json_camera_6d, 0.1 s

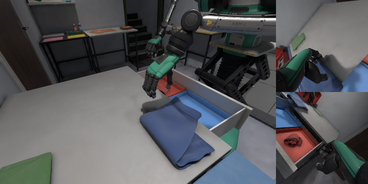R 113 -267 909, -11 90 42, -65 26 -72, 35, tips 15 22 124, 21 72 125, 4 72 125, -13 73 121, -28 75 109. L 80 -12 457, 20 79 58, 95 -30 7, 49, tips 15 -15 124, 21 -79 125, 4 -80 125, -13 -80 122, -27 -82 109. Base. Camera 487, -5 -82 -57
{"right": {"position": [0.113, -0.267, 0.909], "rotation": [0.755, 0.349, -0.555, -0.647, 0.257, -0.718], "gripper": 0.035, "thumb": [0.015, 0.022, 0.124], "index": [0.021, 0.072, 0.125], "middle": [0.004, 0.072, 0.125], "ring": [-0.013, 0.073, 0.121], "little": [-0.028, 0.075, 0.109]}, "left": {"position": [0.080, -0.012, 0.457], "rotation": [-0.228, -0.542, 0.809, 0.952, -0.297, 0.070], "gripper": 0.049, "thumb": [0.015, -0.015, 0.124], "index": [0.021, -0.079, 0.125], "middle": [0.004, -0.080, 0.125], "ring": [-0.013, -0.080, 0.122], "little": [-0.027, -0.082, 0.109]}, "base": [0.000, 0.000, 0.000]}

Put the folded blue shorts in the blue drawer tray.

{"right": {"position": [0.113, -0.267, 0.909], "rotation": [0.755, 0.348, -0.556, -0.647, 0.257, -0.718], "gripper": 0.035, "thumb": [0.015, 0.021, 0.124], "index": [0.022, 0.072, 0.125], "middle": [0.004, 0.072, 0.125], "ring": [-0.013, 0.074, 0.122], "little": [-0.028, 0.075, 0.109]}, "left": {"position": [0.070, 0.019, 0.427], "rotation": [-0.312, -0.525, 0.792, 0.926, -0.354, 0.130], "gripper": 0.050, "thumb": [0.015, -0.014, 0.124], "index": [0.021, -0.079, 0.125], "middle": [0.004, -0.079, 0.125], "ring": [-0.013, -0.080, 0.122], "little": [-0.027, -0.082, 0.109]}, "base": [0.000, 0.000, 0.000]}
